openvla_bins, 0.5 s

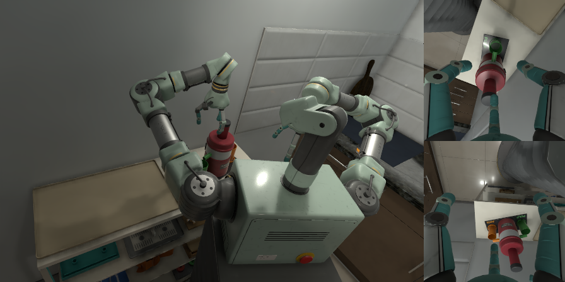R 302 24 930, -17 78 60, -98 -8 -18, 142, tips 0 -82 147, 71 41 147, -71 41 147. L 2 -71 975, -17 78 61, -99 -14 -10, 90, tips 0 53 147, 46 -26 146, -45 -26 146. Base. Camera 1672, 17 -78 -60

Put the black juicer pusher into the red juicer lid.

128 128 128 128 128 128 255 128 128 128 128 128 128 128 128 128 104 143 99 128 128 128 162 128 128 128 128 128 128 128 128 128 128 128 128
